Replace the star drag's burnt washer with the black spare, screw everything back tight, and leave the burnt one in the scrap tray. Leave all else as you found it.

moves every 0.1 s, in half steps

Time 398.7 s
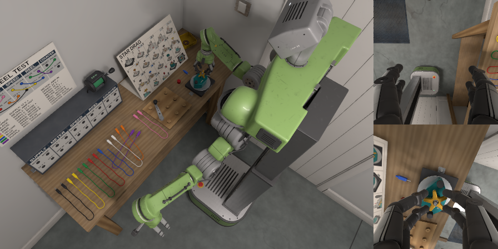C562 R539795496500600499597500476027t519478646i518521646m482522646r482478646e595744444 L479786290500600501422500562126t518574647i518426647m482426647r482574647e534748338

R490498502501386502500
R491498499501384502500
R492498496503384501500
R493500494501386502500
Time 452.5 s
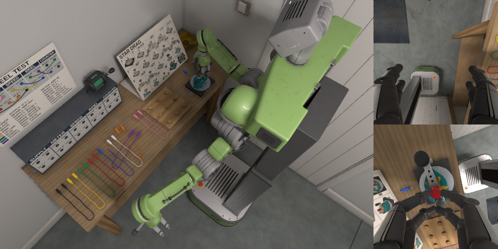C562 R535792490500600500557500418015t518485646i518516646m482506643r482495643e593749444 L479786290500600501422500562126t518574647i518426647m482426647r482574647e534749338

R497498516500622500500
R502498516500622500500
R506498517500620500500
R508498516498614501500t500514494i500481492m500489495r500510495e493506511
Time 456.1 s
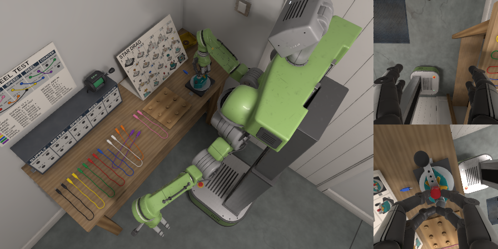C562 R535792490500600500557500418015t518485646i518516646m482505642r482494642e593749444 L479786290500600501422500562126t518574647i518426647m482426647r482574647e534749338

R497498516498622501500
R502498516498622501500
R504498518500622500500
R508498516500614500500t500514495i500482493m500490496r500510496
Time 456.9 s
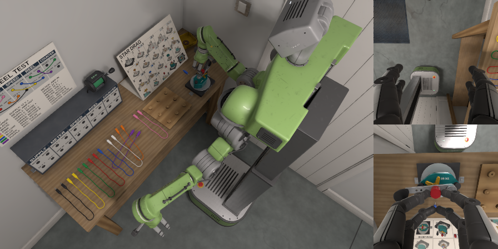C562 R535792496499600500439500421020t518482647i518518647m482507643r482493643e590754448 L479786290500600501422500562126t518574647i518426647m482426647r482574647e534749338

Rt500498500i500502500m500502500r500498500
Rt500496499i500505500m500507501r500493501
Rt500496500m500510503r500490503
Rt500498500i500502500m500511503r500490503
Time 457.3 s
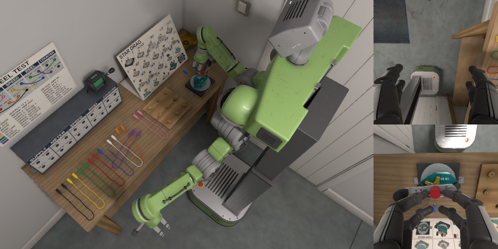C562 R535792496499600500439500420028t518478646i518522646m482514644r482485644e590754448 L479786290500600501422500562126t518574647i518426647m482426647r482574647e534749338

Rr500492502
R502498499500496500500m500505502r500495502
R502498499500486500500m500503501
R500500494500450500500r500498501
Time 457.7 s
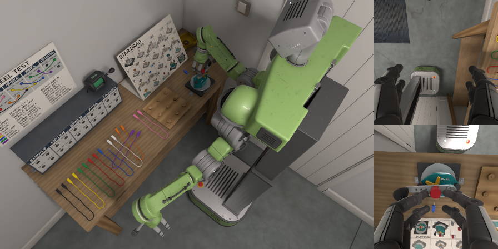C562 R535792495500600500446500416028t518478647i518522646m482521646r482479647e590754448 L479786290500600501422500562126t518574647i518426647m482426647r482574647e534749338

R497500486500410500500
R497498482500386500500m500501500
R501498480500378500500
R506500483501378502500
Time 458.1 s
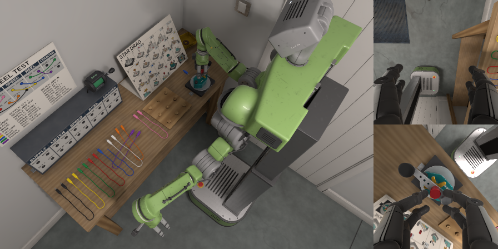C562 R534792492500600500525500403027t518478647i518522646m482522646r482478647e591751446 L479786290500600501422500562126t518574647i518426647m482426647r482574647e534749338

R509500484501378502500
R513498484500380500500
R517498487500380500500
R519498493501378502500
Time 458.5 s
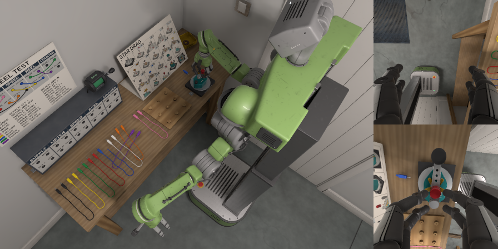C562 R536792489500600499591500458027t518478647i518522646m482522646r482478647e595747443 L479786290500600501422500562126t518574647i518426647m482426647r482574647e534749338

R519500495501378502500
R521500499500378500500
R520500503500380500500t500502500i500499500m500499500r500502500
R520498508501380502500t500505500i500496500m500496500r500505500
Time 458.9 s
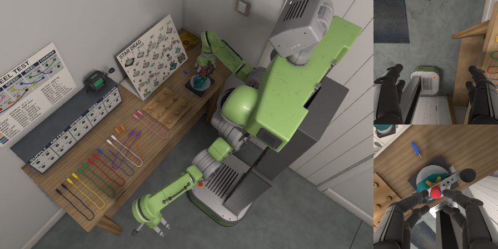C562 R540792489500600499590501544026t518479647i518522646m482522646r482479647e598743441 L479786290500600501422500562126t518574647i518426647m482426647r482574647e534749338

R519500510503382501500r500505500
R514500508502412499500t500505500i500496500m500496500r500505500
R508500504500454500500t500501500i500496500m500495500r500505500
R503498501500488500500i500496500
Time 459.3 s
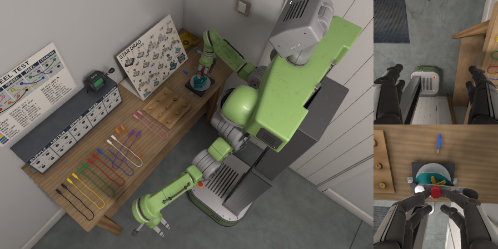C562 R542792490500600500556501583019t518483647i518518647m482516646r482485647e599740440 L479786290500600501422500562126t518574647i518426647m482426647r482574647e534749338

R500498500500510500500t500503499i500498499m500499499r500502499
R496498495500550500500t500510496i500489496m500491496r500510495
R490500491500592500500t500516493i500481491m500483492r500518491
R486500492500616500500t501519492i500476489m500479491r500521490
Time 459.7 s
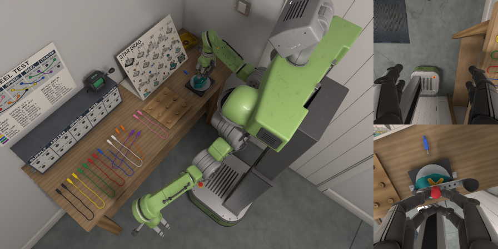C562 R540792489500600500587500550016t518485646i518517646m482507643r482495642e599742440 L479786290500600501422500562126t518574647i518426647m482426647r482574647e534749338

R485498495500622500500m500485493r500514493
R485498499500622500500r500513494
R486498503500622500500
R488498507500622500500
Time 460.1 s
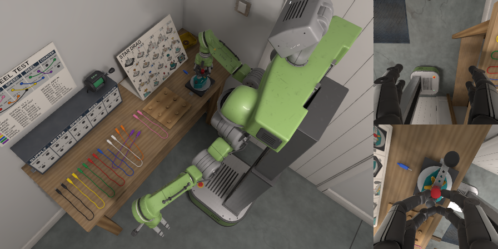C562 R537792489500600500594500465016t519485646i518517646m482507643r482496642e596746442 L479786290500600501421500562126t518574647i518426647m482426647r482574647e534749338

R488498509500622500500
R490498512500622500500
R493498515500622500500
R498498518500622500500
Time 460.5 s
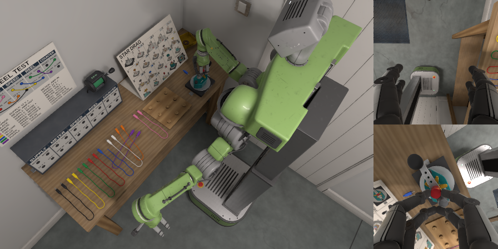C562 R534792491500600500542500409016t519485646i518517646m482507643r482496642e592750445 L479786290500600501422500562126t518574647i518426647m482426647r482574647e534749338

R502498516500622500500
R506498517500622500500
R508498516500618500500t500515494i500480492m500489495r500511495e495508510
R508498510498586501500t500506498i500491497m500495498r500505498e498500507
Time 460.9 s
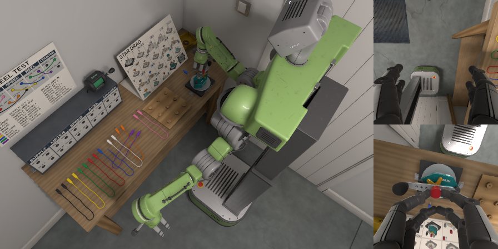C562 R534792495500600500450500414016t519485647i518517646m482507643r482496643e590753447 L479786290500600501422500562126t518574647i518426647m482426647r482574647e534749338

R506498504498544501500t500499500i500501500m500501500r500499500
R504498500500512500500t500499500
R501500497500492500500t500499500i500502500m500501500r500498500
R499500492500452500500t500498500i500502500m500502500r500498500
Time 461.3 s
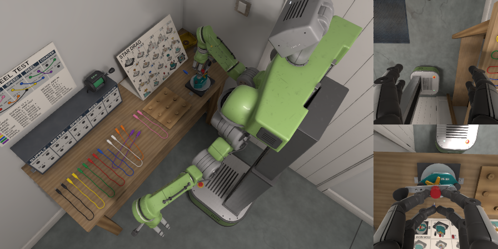C562 R535792495500600500446499416020t519482647i518519646m482509643r482494643e590753448 L479786290500600501422500562126t518574647i518426647m482426647r482574647e534749338

R497500486500408500500t500496499i500504499m500505500r500495500
R498498484501384502500t500495499i500504500m500509502r500489502
R502498482501380502500t500497500i500502500m500510503r500488503
R506500481502378499500m500508503r500490503
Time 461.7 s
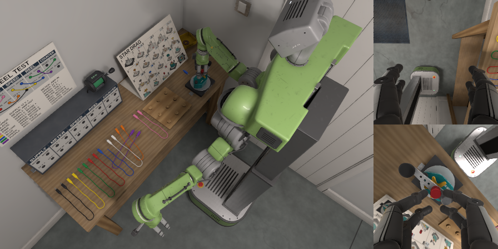C562 R534792492499600499514500401028t519478646i518522646m482516645r482485644e592750446 L479786290500600501422500562126t518574647i518426647m482426647r482574647e534749338

R510500481502378499500m500505502r500494502
R513500484500378500500m500503501r500496501
R517498487501378502500
R519498493501378502500
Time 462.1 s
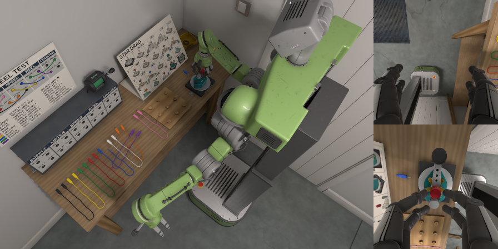C562 R536792489499600500591501459028t519478647i518522646m482521647r482479646e595747442 L479786290500600501422500562126t518574647i518426647m482426647r482574647e534749338

R520500497500380500500
R521500499500380500500
R520500503500378500500t500502500m500498500r500501500
R520498508500378500500t500506500i500494500m500495500r500504500
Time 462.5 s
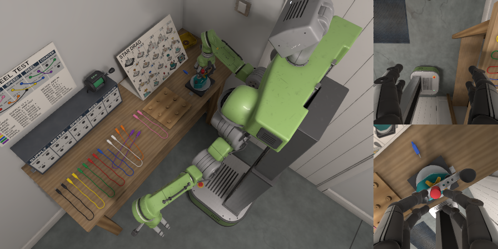C562 R540792489500600500594500534028t519478647i518522646m482521647r482478646e598743440 L479786290500600501422500562126t518574647i518426647m482426647r482574647e534749338

R517498511501382502500i500491500
R514500508501414502500t500506500i500496500m500495500r500504500
R508500504500456500500t500501500i500501500m500495500r500504500
R503500501500488500500r500504500
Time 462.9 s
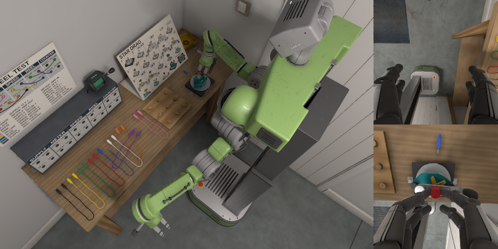C562 R542792490499600499556501583020t519483647i518519647m482515647r482483646e599740440 L479786290500600501422500562126t518574647i518426647m482426647r482574647e534749338

R502500499500508500500t500503499i500497499m500498499r500502500
R496498495500548500500t500510496i500487496m500490495r500510496
R490498491500592500500t500517494i500478492m500481491r500518492
R486498492500616500500t500519492i500475489m500479490r500521490
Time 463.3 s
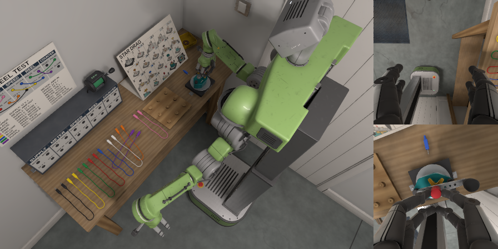C562 R540792489499600500586501550016t518485647i518517646m482505642r482493643e599742440 L479786290500600501422500562126t518574647i518426647m482426647r482574647e534749338

R485498495500622500500m500486493r500514493
R485498499500622500500t500519492i500475489m500486493r500514493
R485498501500622500500t500518492m500487494
R485498506500622500500r500513494
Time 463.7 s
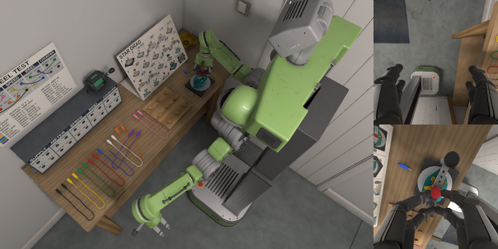C562 R537792489500600500594500465015t518485647i518516646m482504642r482493643e596746442 L479786290500600501422500562126t518574647i518426647m482426647r482574647e534749338

R488500509498622501500
R492498512498622501500t500517493i500477490m500489494r500512494
R493498515500622500500
R497500516500622500500t500516493i500479491m500490495r500511495
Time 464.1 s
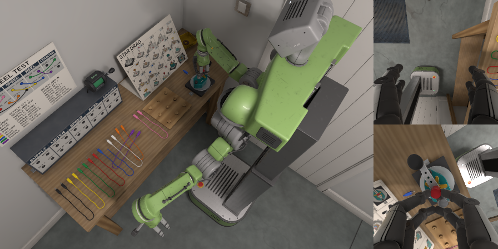C562 R534792492500600500532500405016t518485647i518516646m482504643r482493643e593750445 L479786290500600501422500562126t518574647i518426647m482426647r482574647e534749338

R500500517500622500500r500510495
R504500518498622501500i500480492m500491496
R508498516498618501500t500513494i500483493m500492496r500508496
R509498512500586500500t500506498i500492498m500497499r500504499
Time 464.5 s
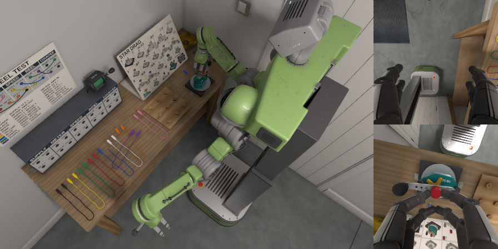C562 R535792495499600500450499414016t518484647i518517646m482504643r482493643e591753447 L479786290500600501422500562126t518574647i518426647m482426647r482574647e534749338

R506500504500546500500t500499500i500500499m500500499r500499500
Rt500499500i500501500m500501500
Rt500498500i500501500m500501500r500498500
R502500499500500500500t500498500i500502500m500502500r500498500
Rt500496499i500504500m500505500r500495500
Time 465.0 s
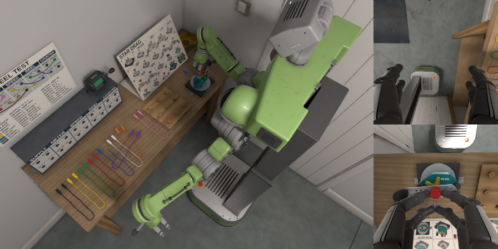C562 R535792496499600500440500420020t518482647i518518647m482506643r482491644e590754448 L479786290500600501422500562126t518574647i518426647m482426647r482574647e534749338

Rt500495499i500505500m500512502r500491501
Rt500497499i500503500m500513503r500491502
R503498501t500499500i500501500r500492502
R502498499500496500500t500501500m500506502r500495502
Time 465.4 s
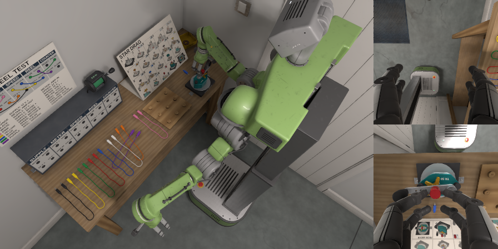C562 R535792496499600500439500420029t518477646i518522647m482517645r482482645e590754448 L479786290500600501422500562126t518574647i518426647m482426647r482574647e534749338

R502498499500490500500
R500500494500456500500m500502501
R498500488500412500500
R498500484500386500500m500501500r500499500
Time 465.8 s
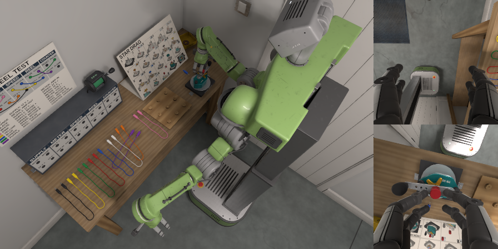C562 R534792494500600500469500405028t518478646i518522647m482521647r482479646e591753447 L479786290500600501422500562126t518574647i518426647m482426647r482574647e534749338

R501498480500380500500
R506498481500378500500
R508498482501378502500
R512500485501378502500
